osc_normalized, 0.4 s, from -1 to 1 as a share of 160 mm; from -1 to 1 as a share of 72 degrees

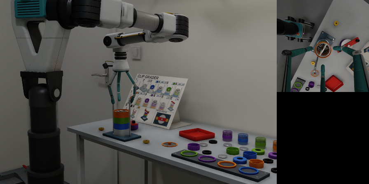R 487 -66 984, 0 0 -100, 94 -34 0, 85, tips 0 -49 200, 43 25 199, -43 25 199. Base. Camera -1041 -951 1283, 88 45 -14, 46 -89 -1

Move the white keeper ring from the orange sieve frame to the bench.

[0.020, 0.001, -0.078, 0.000, 0.000, 0.000, 0.46, 0.000, 0.103, 0.000, -0.085, -0.050, 0.000, 0.084, -0.050, 0.000, 0.000, 0.000, 0.000]
